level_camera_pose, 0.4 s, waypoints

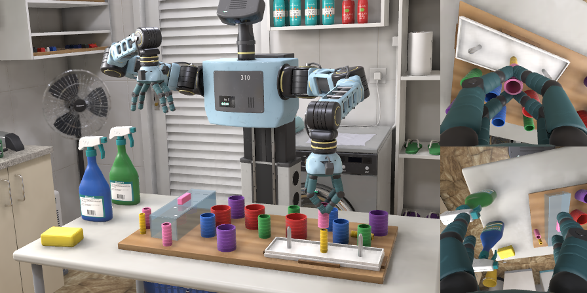R -228 246 1797, 0 100 0, 85 0 -53, 112, tips 19 -66 131, 19 66 131, -19 66 131, -19 -66 131. L 233 434 1296, 0 100 0, -100 0 3, 0, tips 19 5 131, 19 -6 131, -19 -6 131, -19 5 130. Base. Camera 1414, -1 21 98, 100 4 0
R443562699500600500585500447112t500500500i500500500m500500500r500500500 L558608574500600500400500503000t500500500i500500500m500500500r500500500 B500500500

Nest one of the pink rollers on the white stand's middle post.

L558612574503600498400503503000t500490495i500516492m500514493r500486493
